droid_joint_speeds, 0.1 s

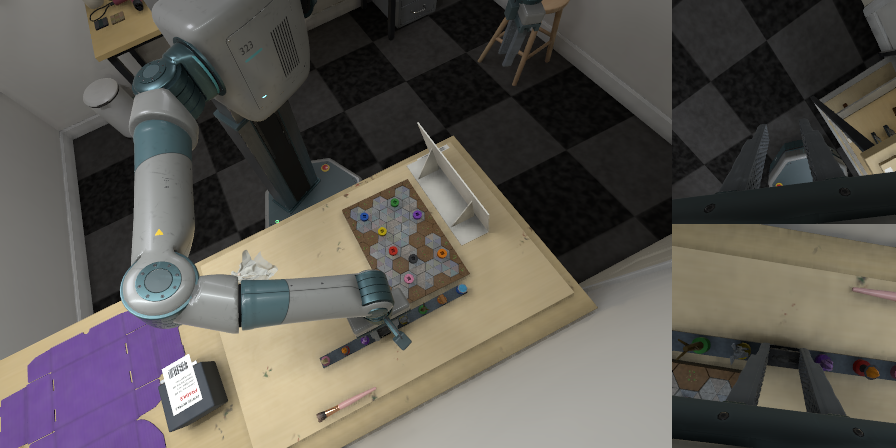R joints 94 42 -115 91 -101 64 -102, 696 -322 880, 19 -9 -98, -42 -91 0, 39. L joints 110 76 -118 102 93 -80 65, 519 537 977, 1 -1 -100, 64 -77 1, 42. Torso joints 742. Base. Camera 720 -365 1700, -34 22 -91, 77 63 -14

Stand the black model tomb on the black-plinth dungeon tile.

[0.17, 0.05, 0.06, 0.13, 0.09, 0.17, 0.00, 0.78, 0.00, 0.00, 0.00, 0.00, 0.00, 0.00, 0.00, 0.67, 0.000, 0.000, 0.000, 0.00]
